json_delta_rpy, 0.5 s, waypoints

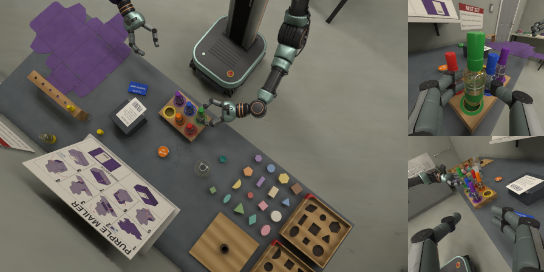R 562 -82 180, 31 85 -43, 85 -45 -27, 54, tips 0 -36 145, 12 35 146, -12 35 147. L 628 257 110, 61 -74 -27, -77 -63 -1, 31, tips 0 22 144, 12 -26 147, -12 -26 147. Base. Camera 860 446 1303, -13 -10 -99, -63 78 0

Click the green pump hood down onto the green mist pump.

{"right": {"position": {"x": -14.7, "y": -4.1, "z": -2.0}, "rotation": {"roll": 2.4, "pitch": -16.8, "yaw": 5.4}, "thumb": {"thumb_x": 0.0, "thumb_y": -0.3, "thumb_z": 0.0}, "index": {"index_x": 0.0, "index_y": 0.2, "index_z": 0.0}, "middle": {"middle_x": 0.0, "middle_y": 0.5, "middle_z": 0.0}}, "left": {"position": {"x": 4.4, "y": 0.9, "z": -2.0}, "rotation": {"roll": 0.2, "pitch": 0.1, "yaw": 0.2}, "grip": 0.13, "thumb": {"thumb_x": 0.0, "thumb_y": -28.4, "thumb_z": -13.4}, "index": {"index_x": 0.0, "index_y": 25.4, "index_z": -9.3}, "middle": {"middle_x": 0.0, "middle_y": 26.0, "middle_z": -9.3}}, "base": {"forward": 0.0, "left": -0.1, "turn_left": 0.0}}
